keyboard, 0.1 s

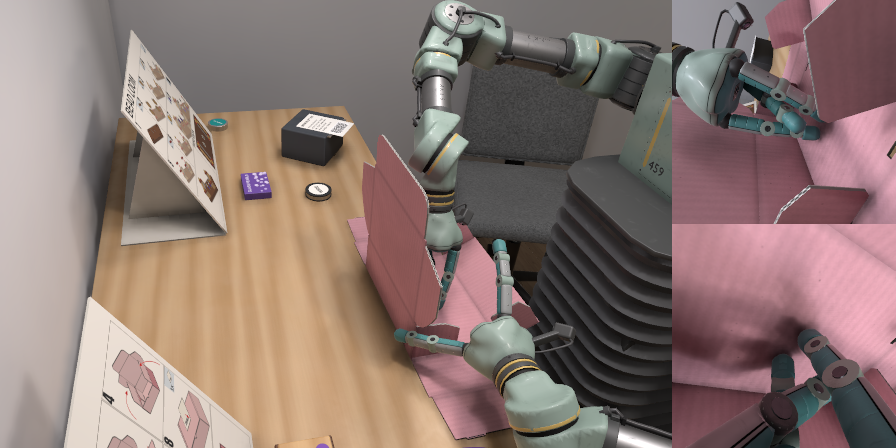R 180 652 745, 3 96 -27, 22 -27 -94, 31, tips 0 34 130, 12 14 155, -16 8 156. L 227 601 665, -17 14 98, 73 68 3, 142, tips 0 109 127, 93 -54 131, -98 -58 125. Base. Camera 675, 2 57 82, 100 -4 0

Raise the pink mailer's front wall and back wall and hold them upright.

R> x19 middle -2 1 0 L> a1 r1 w4 q2
